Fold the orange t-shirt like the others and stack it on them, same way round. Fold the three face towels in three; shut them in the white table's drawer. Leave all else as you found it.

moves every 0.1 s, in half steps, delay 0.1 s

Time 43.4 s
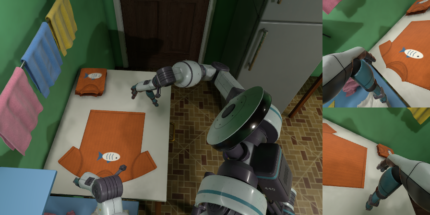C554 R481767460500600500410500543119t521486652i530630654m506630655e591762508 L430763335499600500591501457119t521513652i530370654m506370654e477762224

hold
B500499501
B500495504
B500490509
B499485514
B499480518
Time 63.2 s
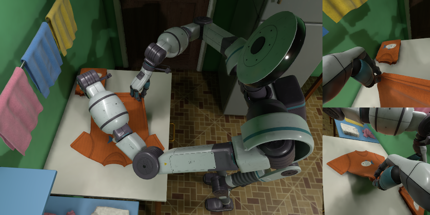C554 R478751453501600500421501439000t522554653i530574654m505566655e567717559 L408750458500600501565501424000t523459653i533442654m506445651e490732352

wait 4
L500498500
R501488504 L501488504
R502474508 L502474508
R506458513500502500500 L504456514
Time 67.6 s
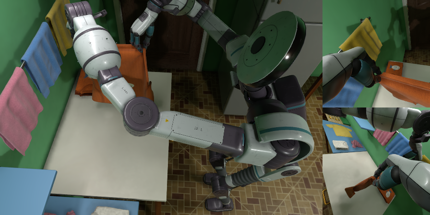C554 R483681471500600500414500448000t522554653i530574654m505566655e559692560 L413680476500600500565500424000t523459653i533442654m506445651e484664362

hold
hold
hold
hold
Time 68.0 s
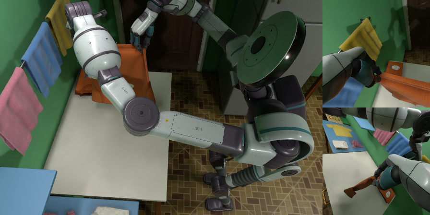C554 R483681471500600500414500448000t522554653i530574654m505566655e559692560 L413680476500600500565500424000t523459653i533442654m506445651e484664362

hold
hold
hold
hold
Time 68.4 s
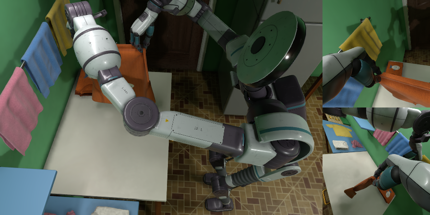C554 R483681471500600500414500448000t522554653i530574654m505566655e559692560 L413680476500600500565500424000t523459653i533442654m506445651e484664362

hold
hold
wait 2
R499502488 L499504490500498500500
R498506476 L498508476
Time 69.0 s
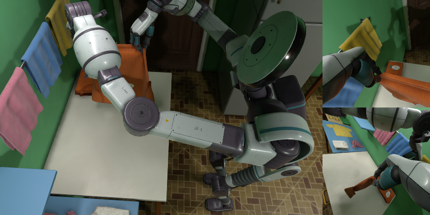C554 R483681470500600500414500448000t522554653i530574654m505566655e558693559 L413680476500600500565500424000t523459653i533442654m506445651e483664362

R497512464 L495512460502498501500
R494516454 L492514448502496501500
R496520445 L495520443502496501500
R496522445500502500500 L495524441502496501500
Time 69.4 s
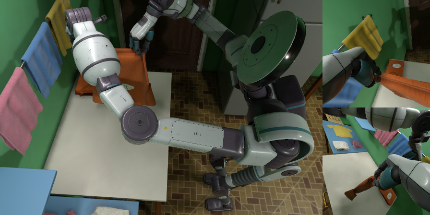C554 R482684464500600500414500448000t522554653i530574654m505566655e554694557 L412682469499600501567502425000t523459653i533442654m507446651e482667354

R496526445 L495526441502496501500e496516431
R496528445 L495526443501494502500e498516438
R496530447 L497530443500494500500e499522442
R495532450 L498534445502496499500e502526437
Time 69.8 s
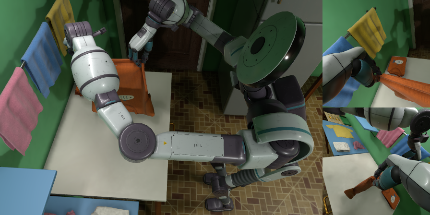C554 R481689451500600500414500449000t522554653i530574654m505566655e543696551 L411688455497600503570504428000t520456652i533442654m507446651e481672337

R497538451500502500500 L496538445502496501500e502528439
R495538452 L495538450502494501500
R496540453 L497540451502494501500
R496546455 L497546451502494501500
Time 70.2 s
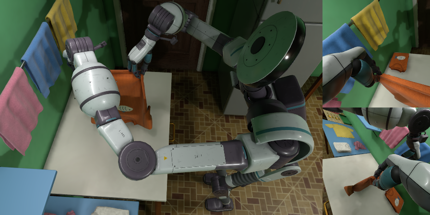C554 R480696442500600500414500450000t522554653i530574654m505566655e538699548 L411694445496600504572506430000t520456652i533442654m507446651e482677328

R497544457500502500500 L498544453502496501500
R497546459 L496544455501496502500
R497546459500502500500 L498546455501494502500
R497548459 L497548457502494501500e512528453
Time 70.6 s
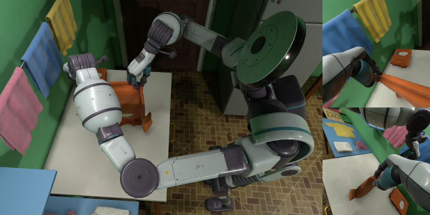C554 R480707432500600500413500451000t522554653i530574654m505566655e532705542 L410705434494600505574508434000t520456652i533442654m507446651e484686314

R497548459500502500500 L497548457502494501500e514526453
R495548460 L497548457502496501500e515528455
R495548460500502500500 L499548457503496503500e515528455
R498548461500502500500 L498550455501494502500
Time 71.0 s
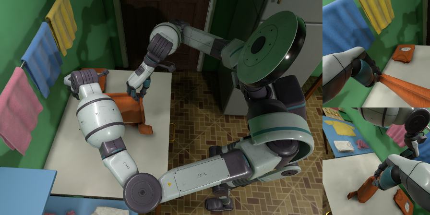C554 R479717423500600500412500452000t522554653i530574654m505566655e527711537 L409715425492599507577511437000t520456652i533442654m507446651e487691305

R497546459 L496546455501494502500
R497546459501502502500 L497546457502494501500
R497548457 L499548457503494503500
R497548457500502500500 L498546455503494503500
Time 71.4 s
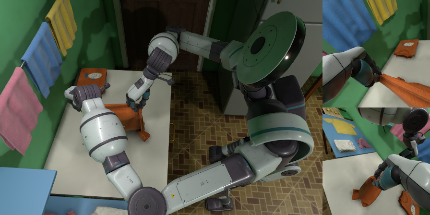C554 R478726416500600500412500453000t522554653i530574654m505566655e524715532 L409724417490599508579512440000t520456652i533442654m507446651e490696298

R496546455 L498546455501494502500
R497544457500502500500 L496546453501494502500e523520461
R499546457 L496546455503494503500e523520463
R497546457499502502500 L496544453503494503500
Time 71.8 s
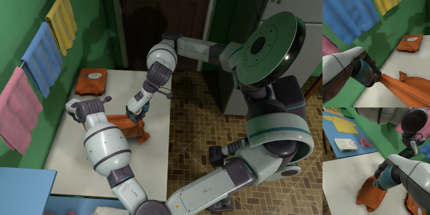C554 R478736405501600500411501454000t522554653i530574654m505566655e519722523 L408735407487599509581515444000t520456652i533442654m507446651e495703288

R496546455499504502500 L498548455501494502500
R496546455 L498546455501494504500
R496546455500502500500 L498546455503492503500
R496546455 L498546455503492503500
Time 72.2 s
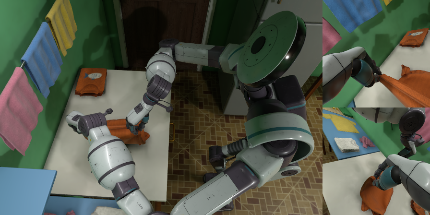C554 R477746396500600500410500456000t522554653i530574654m505566655e516729516 L407744397485598510583518448000t520456652i533442654m507446651e501708281

R496546455500502500500 L498546455501494504500
R498546455 L498546455501494504500e525516469
R498546455501504502500 L496544453501494504500
R496544455 L496546453501494502500
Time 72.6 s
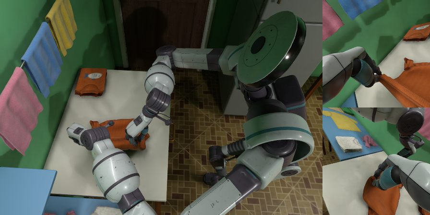C554 R476756387501600500410501457000t522554653i530574654m505566655e513735507 L407754388482598510585521453000t520456652i533442654m507446651e506713274

R496544455500502500500 L498546453502494501500
R496544453500502500500 L498544455502494501500
R498544453500504500500 L498544453501494502500
R498542453 L496542453
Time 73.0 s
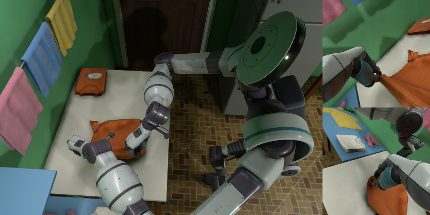C554 R476765377501600500409501459000t522554653i530574654m505566655e510740498 L406763378480597511587522456000t520456652i533442654m507446651e512717269

R496544455499504502500 L495544452500496500500e523508477
R496544453499504502500 L495544452500496500500e522506480
R498544453500506500500 L498544453500496500500e522510482
R496542453500506500500 L498542453e522510482
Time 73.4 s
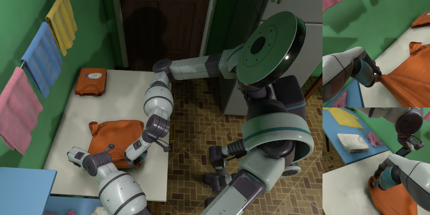C554 R475774367500600500408500462000t522554653i530574654m505566655e509745489 L405773368480597510588523459000t520456652i533442654m507446651e516719265

R497542451 L497540451500498500500e522508480
R497538449499502502500 L497538449500498500500e522506480
R497532449501502502500 L494532448e522502480
R495524452 L495524452
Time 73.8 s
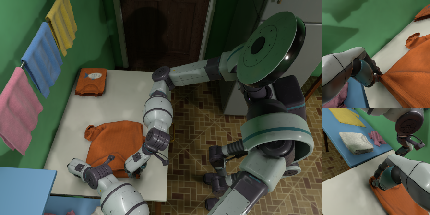C554 R474783357500600500407500464000t522554653i530573654m505566655e508749479 L404781357480597510589523460000t520456652i533442654m507446651e521720261

R497518459 L497518459
R498512469498500501500e490494478 L498514469
L500506485
R499500496
